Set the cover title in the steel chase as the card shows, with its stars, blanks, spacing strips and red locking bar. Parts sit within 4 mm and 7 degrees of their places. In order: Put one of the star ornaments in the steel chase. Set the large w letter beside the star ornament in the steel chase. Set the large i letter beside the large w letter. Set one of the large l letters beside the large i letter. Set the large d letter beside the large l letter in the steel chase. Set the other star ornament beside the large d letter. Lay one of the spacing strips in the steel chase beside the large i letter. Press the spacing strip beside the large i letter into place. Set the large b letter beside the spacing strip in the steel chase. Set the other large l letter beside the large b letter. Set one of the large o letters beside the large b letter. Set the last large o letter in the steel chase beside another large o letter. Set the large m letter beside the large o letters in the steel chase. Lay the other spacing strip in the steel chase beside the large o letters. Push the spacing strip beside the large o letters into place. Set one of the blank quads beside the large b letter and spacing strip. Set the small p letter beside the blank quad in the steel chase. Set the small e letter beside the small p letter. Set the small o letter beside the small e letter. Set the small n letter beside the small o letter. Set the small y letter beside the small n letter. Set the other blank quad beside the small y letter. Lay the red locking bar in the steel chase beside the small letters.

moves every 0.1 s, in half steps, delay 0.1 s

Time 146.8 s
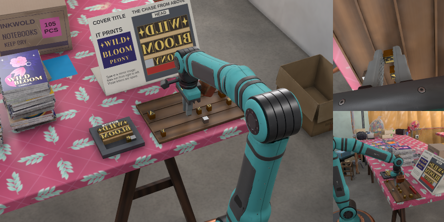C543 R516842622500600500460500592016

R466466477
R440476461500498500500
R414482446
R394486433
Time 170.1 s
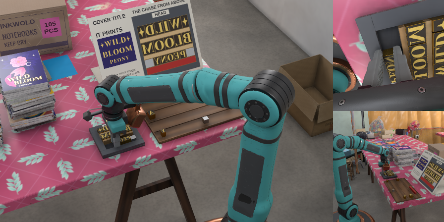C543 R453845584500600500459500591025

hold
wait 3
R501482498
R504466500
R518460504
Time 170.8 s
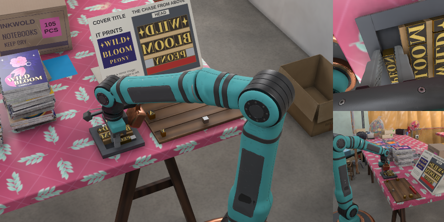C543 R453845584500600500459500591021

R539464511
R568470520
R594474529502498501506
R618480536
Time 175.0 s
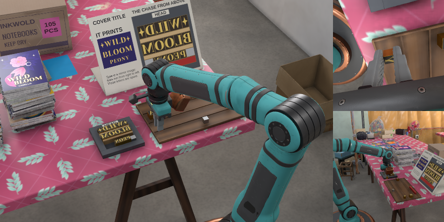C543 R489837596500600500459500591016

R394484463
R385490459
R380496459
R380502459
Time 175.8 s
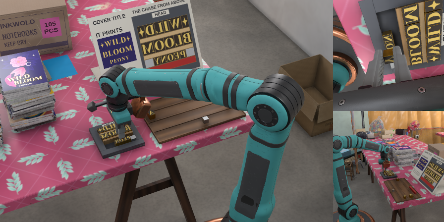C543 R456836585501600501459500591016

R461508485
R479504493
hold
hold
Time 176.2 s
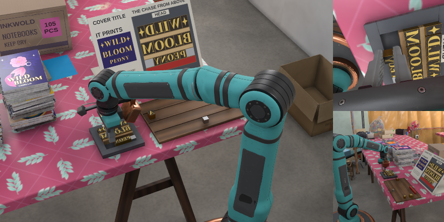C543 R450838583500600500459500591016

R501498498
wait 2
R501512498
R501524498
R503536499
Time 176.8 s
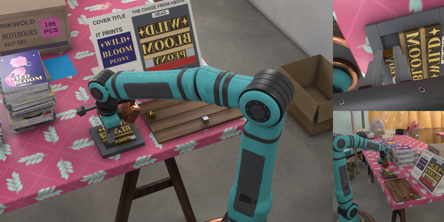C543 R449839583500600500459500591016

R504536500
R506530501
R506520501
hold
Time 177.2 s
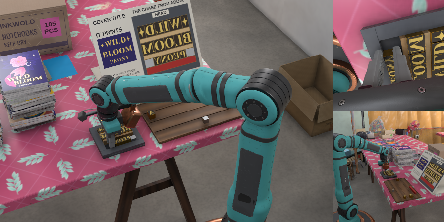C543 R450844583500600500459500591016

R503504499500498500510
R503500499500498500505
hold
R503498499500500500500
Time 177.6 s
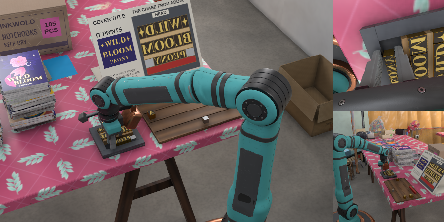C543 R450845583500600500458500591021

hold
hold
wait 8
R503482499
R506466501
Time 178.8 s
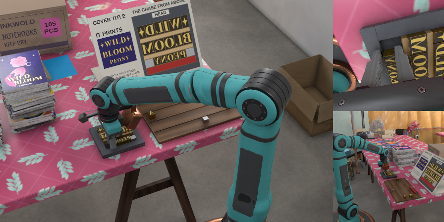C543 R450845583500600500458500591021

R519462507
R538468513
R568478525
R594482534500500500506
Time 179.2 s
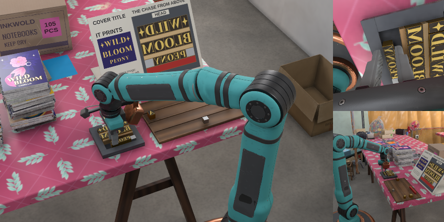C543 R453841584500600500458500591021

R616482545
R630484549
R637486552
R641488553
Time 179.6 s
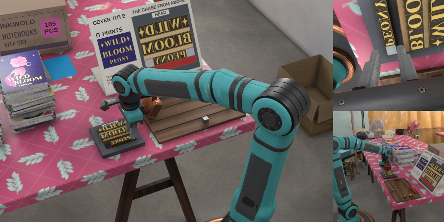C543 R470838591500600500458500591027

R641492553
R642494554
R641496553
R643498552
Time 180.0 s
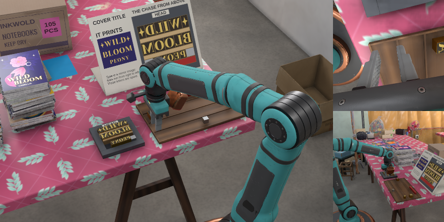C543 R491837599499600499458500591027

R642500554
R641502553
R635506551
R626506547
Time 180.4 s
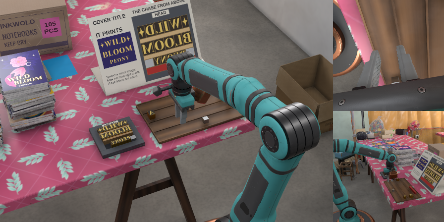C543 R512837607499600499458500591027

R609506541
R586506533
R560506523
R538504513
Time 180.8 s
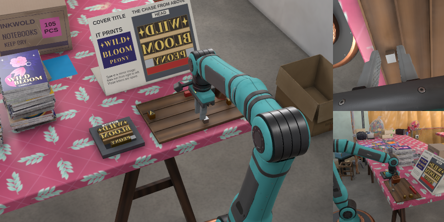C543 R528839614499600499458500591027

hold
hold
hold
hold
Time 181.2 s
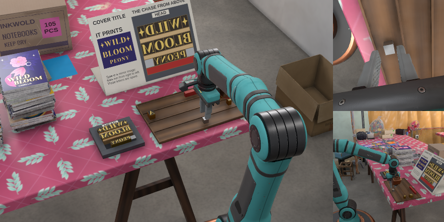C543 R532839615500600500458500591027

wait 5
R500510500
R500522500
R500532500
R500532500
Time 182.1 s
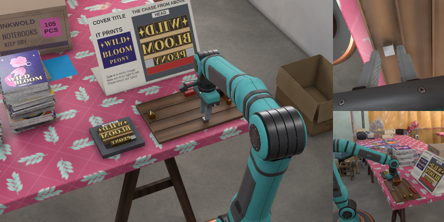C543 R532841615500600500458500591027

R501524498
hold
R501504498
hold
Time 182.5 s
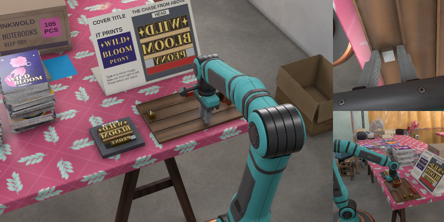C543 R532845615500600500458500591027

R498500499500502500486
hold
hold
R501498498
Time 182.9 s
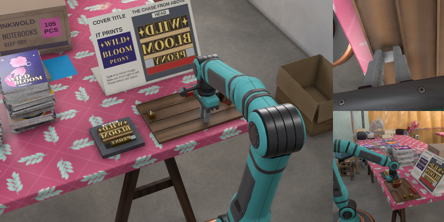C543 R532845615500600500459500591016

R501496498
R501486498502500501496
R501474498
R501460498
R499454497
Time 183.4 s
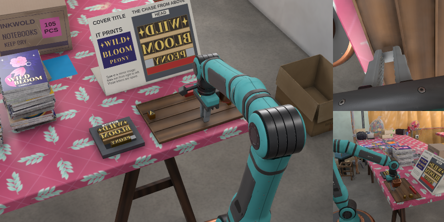C543 R532843615500600500459500591016

R485460493
R467470485
R439480475
R415484464
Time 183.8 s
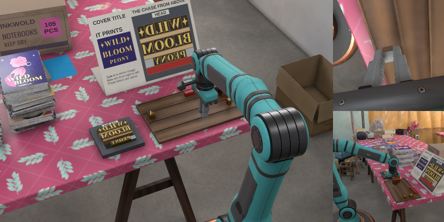C543 R529838614500600500459500591016

R394486457
R383488452
R376490449
R372492447
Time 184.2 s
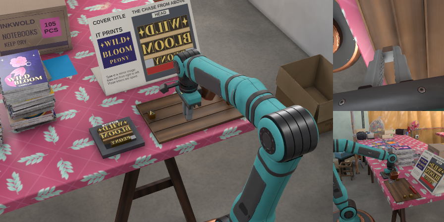C543 R513836608501600501459499591016

R371494447
R371494447
R371496447
R371498446
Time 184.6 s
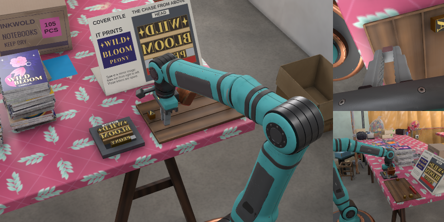C543 R494835600501600501459499591016

R371502446
R371504447497498501500
R370504448
R372506449
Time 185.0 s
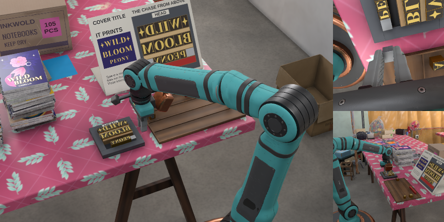C543 R474835593501600501459500591016

R375508450
R386510452
R402508460
R423508467
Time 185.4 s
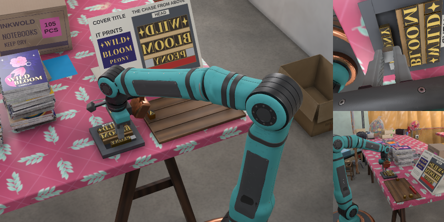C543 R455837585501600500458500591016

R446506478
R467504485
hold
hold
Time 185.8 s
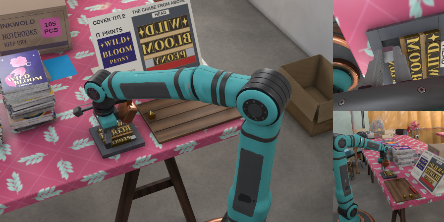C543 R447838582501600500458500591016

hold
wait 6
R504508500
R504520500
R506526501
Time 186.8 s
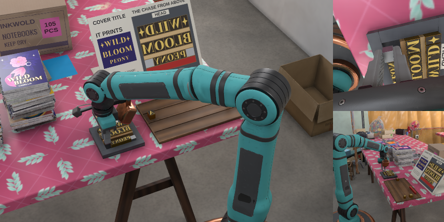C543 R446838581500600500458500591016

R506524501
R504520500
R503518499
R501516498
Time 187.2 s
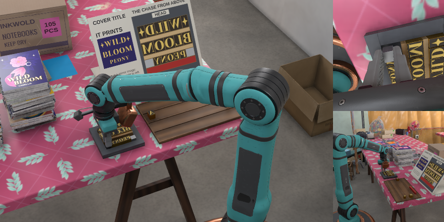C543 R447842582500600500458500591016

R500514496
R500508496
R500504496502500501510
R501500498502500501505
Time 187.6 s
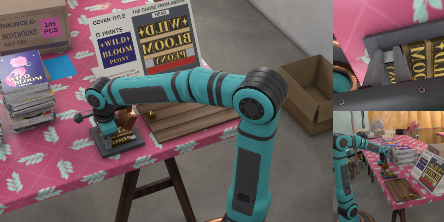C543 R446845581500600500458500591016

hold
hold
hold
hold
R503480499
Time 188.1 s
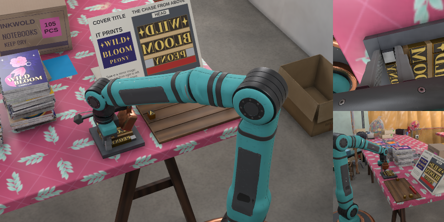C543 R446845581500600501458500591021

R504466502
R515462511
R530470527
R550480549
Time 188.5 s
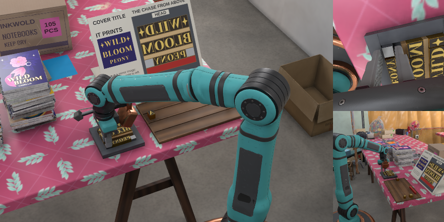C543 R447841582500600501458500591021

R570484569500500500503
R588484586
R599484596
R605486601500500500500
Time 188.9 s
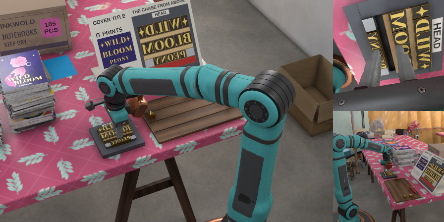C543 R457839592500600500458500591024

R608488605
R607490606
R607492606
R607494606
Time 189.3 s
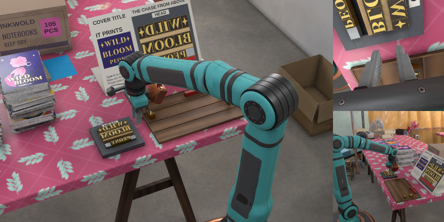C543 R473837608499600499458500591024

R609496607
R609498607
R609500607
R607502606
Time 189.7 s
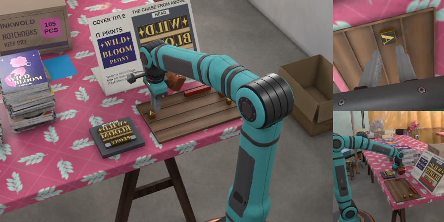C543 R489837625499600499458500591024

R608504605
R603504602
R597504595
R582506580
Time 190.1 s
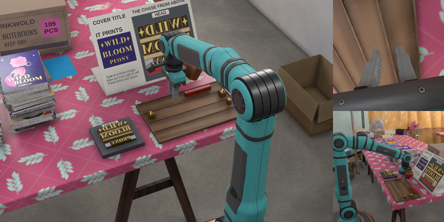C543 R505838641499600499458500591024

R565506565
R544504544
R528504526
R514502513
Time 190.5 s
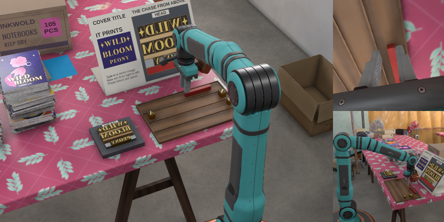C543 R515839651499600500458500591024

hold
hold
hold
R501498498
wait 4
R499498497
hold
hold
R499508497
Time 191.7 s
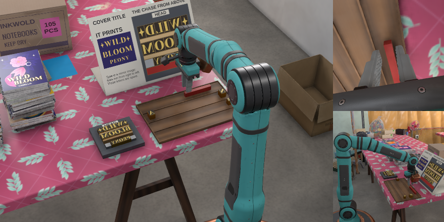C543 R516839652500600500458500591024

R499518497
R499526497
R498528499
R498520499
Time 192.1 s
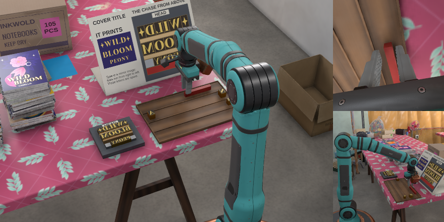C543 R516842652500600500458500591024

R498512499
hold
R501500498
R501498498500500500485
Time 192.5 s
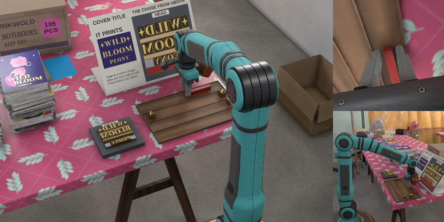C543 R516844652500600500458500591024

R501498498
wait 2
R501496498
R501486498500500500495
R501472498
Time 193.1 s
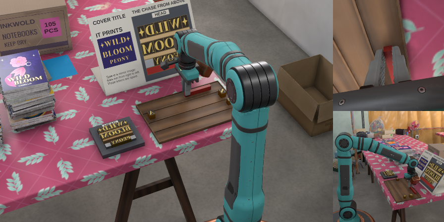C543 R516844652500600500458500591013

R501454498
R497446497
R487452485
R475466469
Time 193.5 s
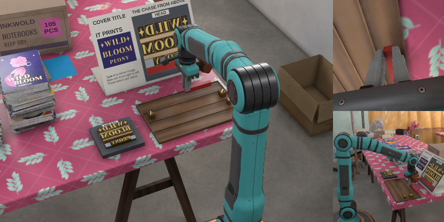C543 R515839652500600500458500591013

R452476445
R434484424
R415486406
R406488393
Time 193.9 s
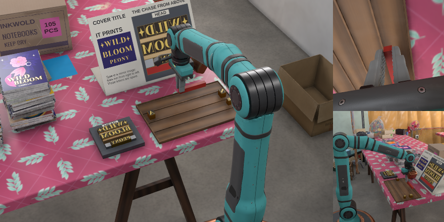C543 R508835644500600500458500591013

R401490389
R400490386
R398492385
R398494385
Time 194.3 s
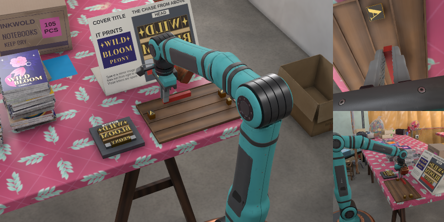C543 R493834627501600500458500591013

R398496385
R398500385
R399500384
R397502383
